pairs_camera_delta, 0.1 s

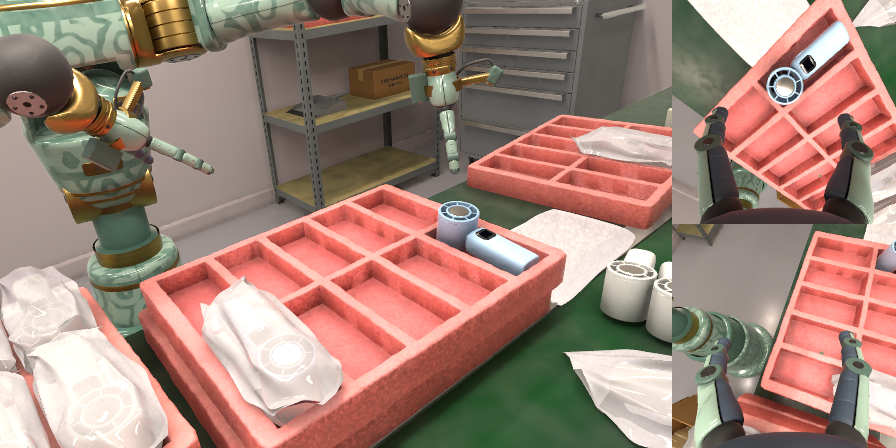R -182 -69 560, 44 32 84, 84 17 -51, 83, tips 0 -50 96, 0 49 97. L 141 -88 602, 23 88 42, -14 45 -88, 83, tips 0 50 96, 0 -50 97. Camera 401, -9 -89 -45

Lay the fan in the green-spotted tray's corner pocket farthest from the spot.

done
